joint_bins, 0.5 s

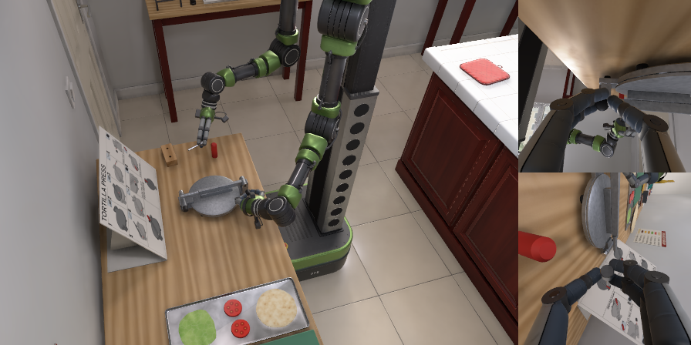R joints -18 -6 98 15 -69 -57, 495 38 991, 38 83 -40, -2 44 90, 7, tips 0 -11 145, 12 15 147, -12 12 146. L joints 47 0 80 63 -92 144, 383 302 942, -7 -82 -57, 100 -9 0, 4, tips 0 12 145, 12 -3 144, -12 -16 146. Torso joints 802. Base. Camera 640 1238 2133, -20 -64 -74, -96 28 2

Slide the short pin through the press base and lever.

99 115 141 83 170 74 0 128 128 128 128 128 128 128 128 128 128 128 128 128 128 128 0 128 128 128 128 128 128 128 128 128 128 128 128 128
